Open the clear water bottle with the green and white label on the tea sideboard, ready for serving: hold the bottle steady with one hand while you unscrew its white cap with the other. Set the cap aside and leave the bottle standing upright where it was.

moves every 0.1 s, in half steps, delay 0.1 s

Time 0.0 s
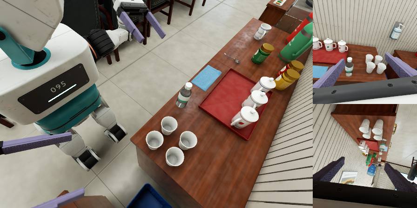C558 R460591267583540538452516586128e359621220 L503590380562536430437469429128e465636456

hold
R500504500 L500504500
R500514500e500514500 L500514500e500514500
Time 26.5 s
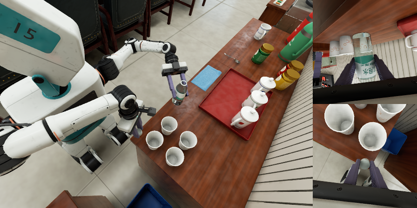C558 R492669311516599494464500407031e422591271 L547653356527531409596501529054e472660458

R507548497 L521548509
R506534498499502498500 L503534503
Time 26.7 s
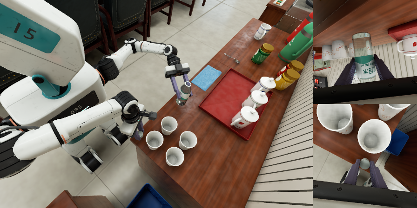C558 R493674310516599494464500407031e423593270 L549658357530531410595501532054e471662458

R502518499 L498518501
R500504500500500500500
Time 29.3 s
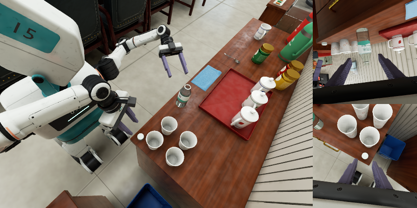C558 R485650311533594496464508407047e405580266 L540645385531531410595500532085e458665460

hold
hold
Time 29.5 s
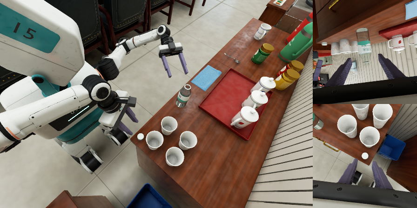C558 R485650311533594496464508407047e405580266 L540645385531531410595500532085e458665460

hold
hold
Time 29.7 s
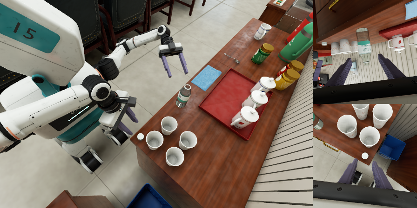C558 R485650311533594496464508407047e405580266 L540645385531531410595500532085e458665460

hold
hold
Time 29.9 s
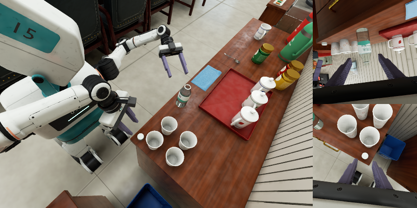C558 R485650311533594496464508407047e405580266 L540645385531531410595500532085e458665460

done
